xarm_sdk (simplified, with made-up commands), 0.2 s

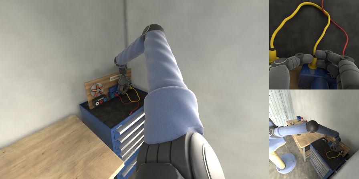R 634 -947 48, 0 -1 -100, 15 99 -1, 5, tips 0 -15 157, 15 11 159, -15 14 160. Base. Head -64 27. Camera 91 -90 603, 39 -80 -46, -90 -44 0
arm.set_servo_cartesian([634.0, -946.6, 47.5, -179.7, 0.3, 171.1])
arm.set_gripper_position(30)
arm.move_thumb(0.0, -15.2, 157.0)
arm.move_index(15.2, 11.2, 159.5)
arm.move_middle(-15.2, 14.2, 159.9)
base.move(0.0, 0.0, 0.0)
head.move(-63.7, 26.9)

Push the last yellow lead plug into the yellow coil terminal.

arm.set_servo_cartesian([641.6, -947.1, 46.9, -179.7, 0.2, 171.3])
arm.set_gripper_position(0)
arm.move_thumb(0.0, 2.8, 146.0)
arm.move_index(15.2, -5.1, 150.4)
arm.move_middle(-15.2, -2.9, 150.9)
